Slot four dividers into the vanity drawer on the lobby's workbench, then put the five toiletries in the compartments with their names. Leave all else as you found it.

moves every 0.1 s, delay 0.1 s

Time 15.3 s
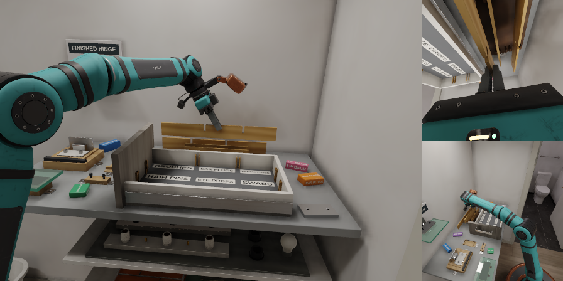C519 R508565482552585496508500600005

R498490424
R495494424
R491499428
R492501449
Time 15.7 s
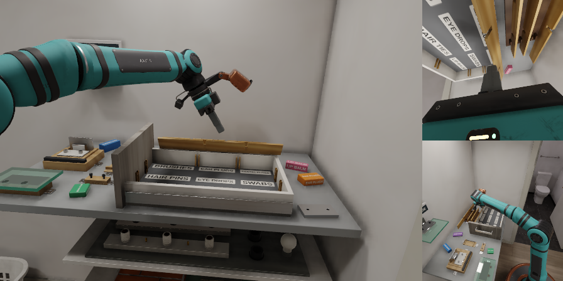C519 R508561455552585496508500600000

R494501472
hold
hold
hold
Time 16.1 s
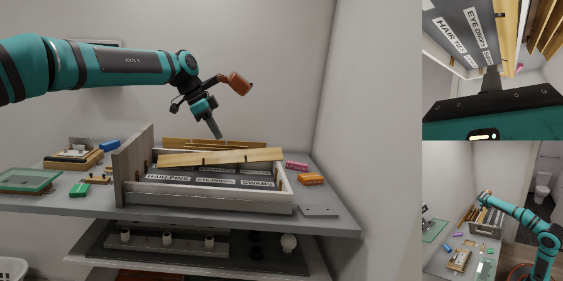C519 R507562445552585496508500600000

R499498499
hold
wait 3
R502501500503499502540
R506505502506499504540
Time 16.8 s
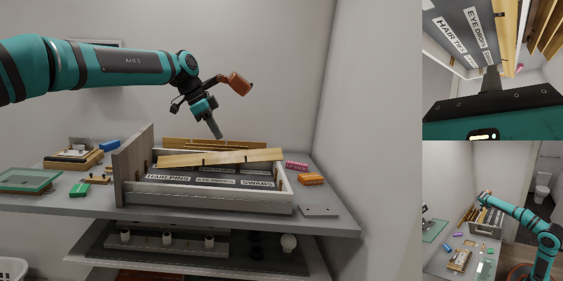C519 R507562445552585495508500600000

R513511506512498509540
R519516509517496513540
R526521513523493518540
R530524515526492520540
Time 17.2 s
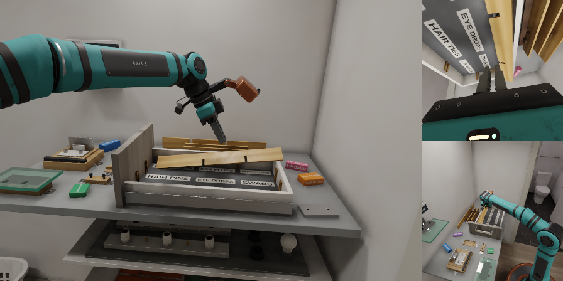C519 R510565447544589506506491599021

R530523515525491519524
R526521514522492516500
R519515510516493511500
R512510507511496507500
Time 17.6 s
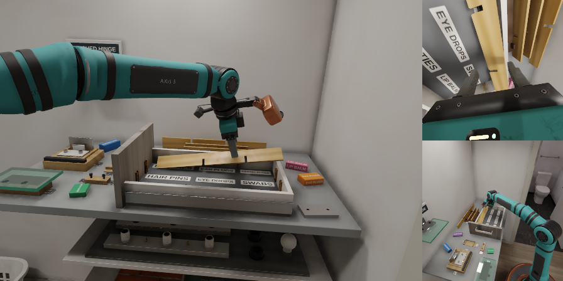C519 R520573452523591533502465594064

hold
R501501501
hold
hold
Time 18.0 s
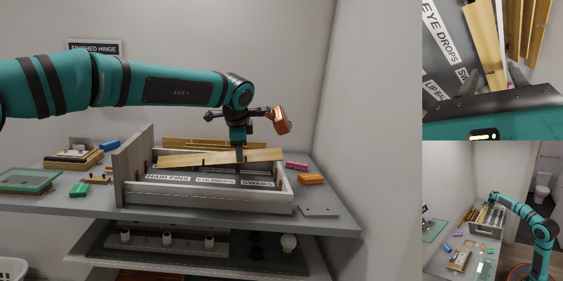C519 R523576454516589543501457590064

hold
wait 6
R499500500
R499502501
R500505502
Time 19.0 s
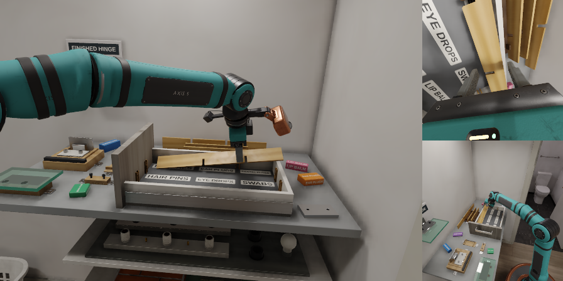C519 R523577454516589543501457590064

R500507503500499500500
R500509504
R500510505
R500509505
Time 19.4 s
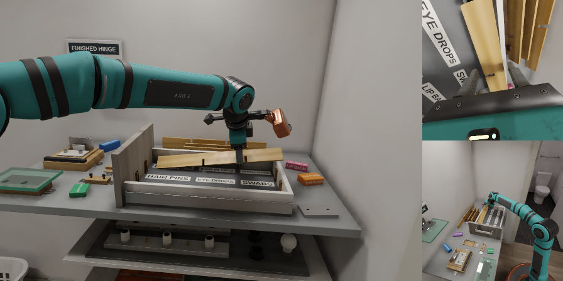C519 R524579455515589543500457590064

R500508503
R500505502
hold
R500500500
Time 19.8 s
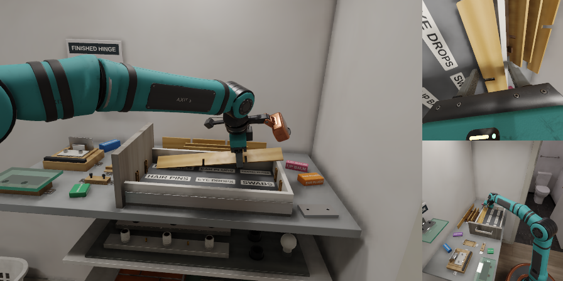C519 R524582457515589543500457590064

R499499500500500500460
R499499499500500500460
R499498499500500500460
R499498499500500500490
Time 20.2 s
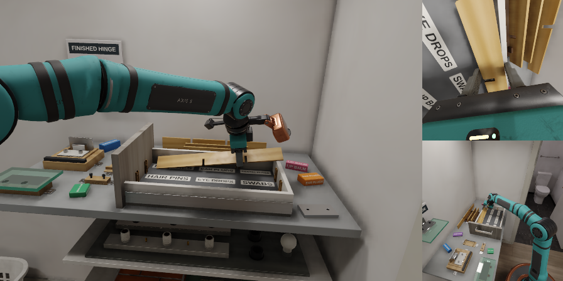C519 R524583457515589543500457590049

R499498499500500500490
R499498499500500500490
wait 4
R498496498
R498493496
R497486490499500500500
R495480482497500501500
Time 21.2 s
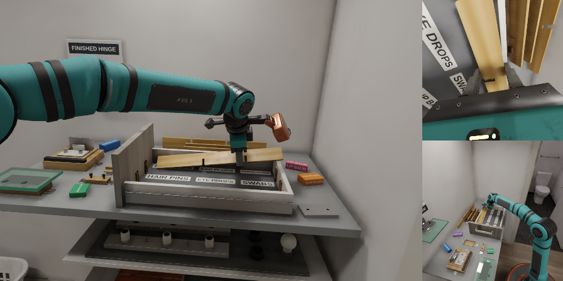C519 R524582456515589543500457590049

R494474469494501502500
R493471456491501503500
R492473442488501504500
R490477431484501506500
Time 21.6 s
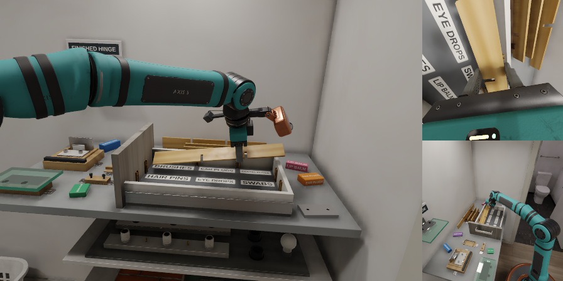C519 R523576448514592538501462592049

R490485424482501507500
R490494421481501508500
R490504422481502507500
R490512427482502507500
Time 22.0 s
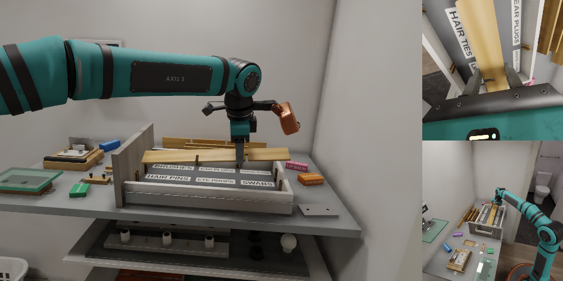C519 R520570425508597521504479598049

R491517440485502506500
R493519454489501505500
R496516471493501503500
R497512484
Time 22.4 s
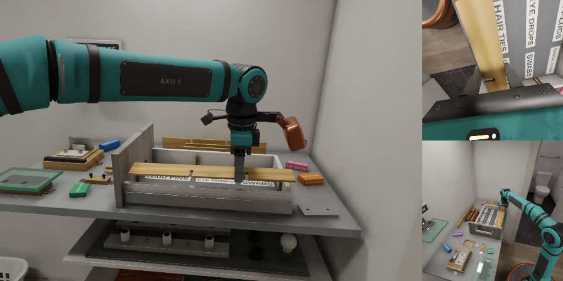C519 R517575405501600504507496600049

R498506492
R498502496499500500500
hold
hold
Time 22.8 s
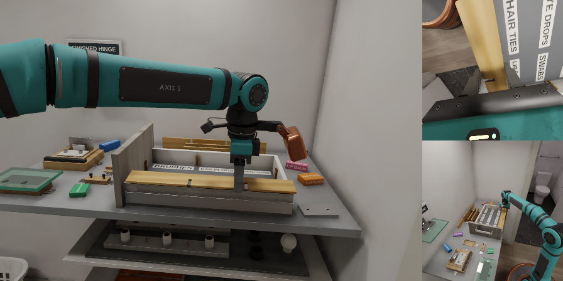C519 R517579401500600501508499600049

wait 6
R499500500
R500501500
R500502500
R499502499
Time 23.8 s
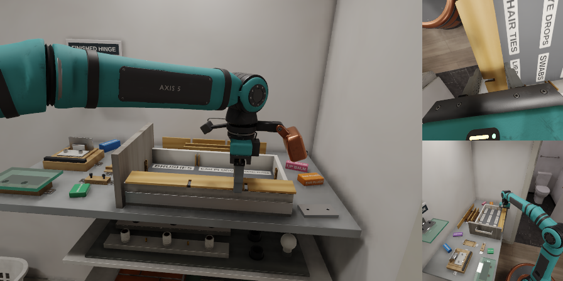C519 R517579401500600500508500600049

R499503499
hold
R499502499
R499502499
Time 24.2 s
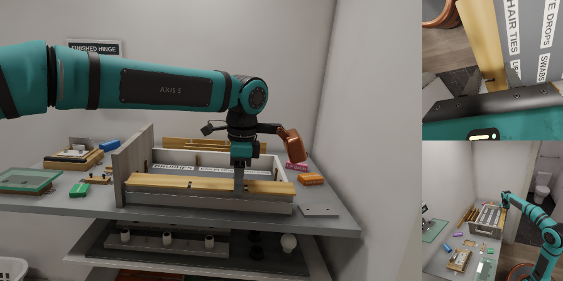C519 R517580401500600500508500600049

R499503499
R499503499
hold
hold
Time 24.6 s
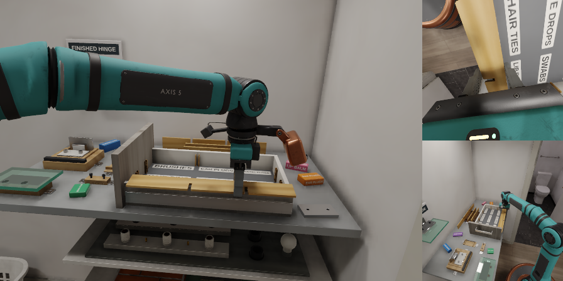C519 R517582401500600500508500600049

hold
hold
R498499499500500500515
hold
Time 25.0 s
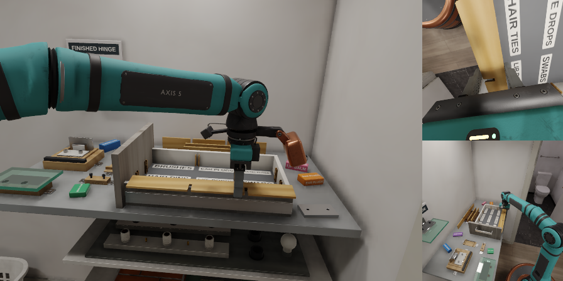C519 R517582401500600500508500600053

hold
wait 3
R499494500
R499489499502500500500
R497480499506500500500
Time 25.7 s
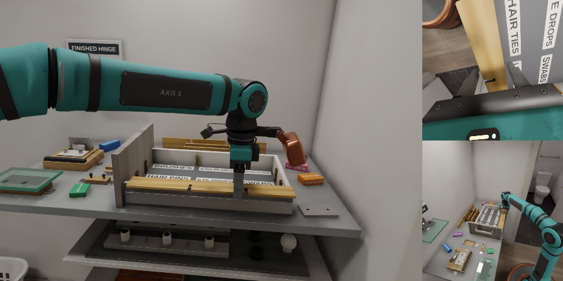C519 R517582401500600500508500600064

R494472497512500499500
R490465496520500498500
R487462496527500497500
R484466495532500497500
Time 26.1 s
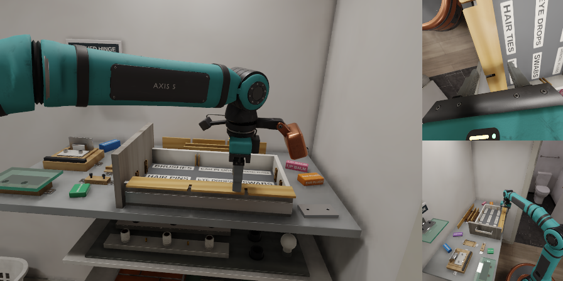C519 R515573400501599515508485599064

R483473494535500497460
R482481493537501497460
R481489491538501497460
R480497489538501497477
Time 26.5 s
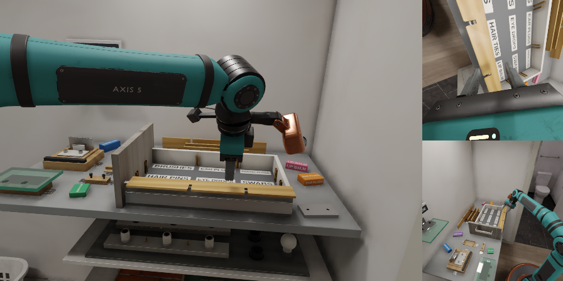C519 R510565399503588547507453588043

R480504487538501497500
R481511486538501497500
R482517485538501497500
R484522486538500497500
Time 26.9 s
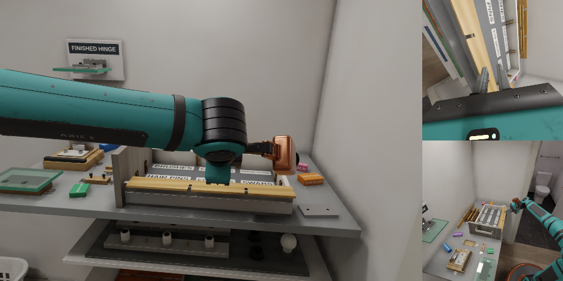C519 R504566396506561579505421561020

R487525488536500497500
R491525492532501497500
R495522495526501497500
R497516499519501498500
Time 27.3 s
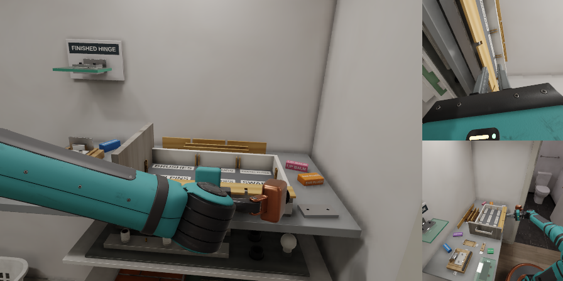C519 R499575392508521598502402520020

R499510502512500499500
hold
hold
hold
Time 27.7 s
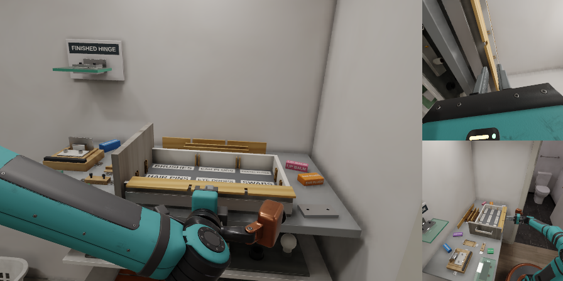C519 R499579392508507599500400507020

hold
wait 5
R499499501
R499499502
R499499506
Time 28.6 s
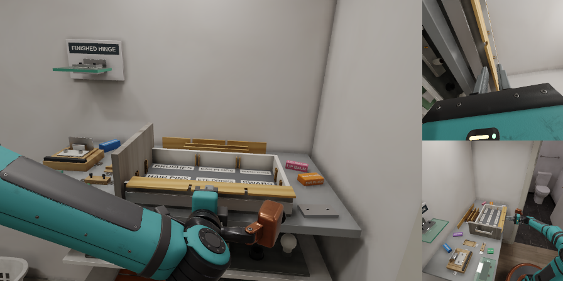C519 R499579393508507599501400507020

R500499508
R500500512
R500500514
R500500514
